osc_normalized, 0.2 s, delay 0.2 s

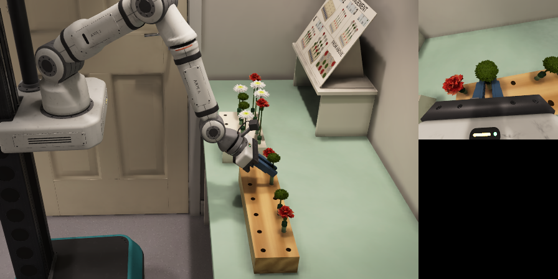R 670 -283 906, 79 -13 -60, -17 -99 0, 13. Base. Camera 346 -1439 1750, 10 84 -53, 99 -11 2

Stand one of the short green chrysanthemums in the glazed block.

[-0.122, 0.124, 0.156, -0.001, 0.000, 0.009, 1.00, 0.000, 0.000, 0.000]
